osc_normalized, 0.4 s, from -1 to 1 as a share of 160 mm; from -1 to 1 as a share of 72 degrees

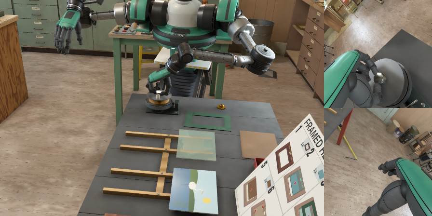R 489 -348 244, 0 0 -100, 100 0 0, 96, tips 15 -12 123, 21 106 124, 4 106 125, -13 107 122, -28 104 102. L 453 -1 68, -1 0 -100, -1 100 0, 8, tips 12 -30 107, 18 -62 108, 6 -44 64, -10 -41 57, -21 -40 52. Base. Camera 1649 354 644, -86 -24 -45, -28 96 3

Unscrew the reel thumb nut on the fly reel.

[0.000, 0.000, 0.000, 0.000, 0.000, 0.000, -1.00, 0.000, 0.000, 0.000, 0.000, 0.000, 0.000, 0.000, 0.000, 0.000, 0.000, 0.000, 0.000, 0.000, 0.000, 0.000, -0.001, -0.001, 0.001, 0.002, 0.001, 0.251, 1.00, 0.006, 0.004, 0.000, 0.000, 0.000, 0.000, 0.000, 0.000, 0.000, -0.006, -0.005, -0.004, 0.000, 0.000, 0.000, 0.001, 0.000, 0.001]
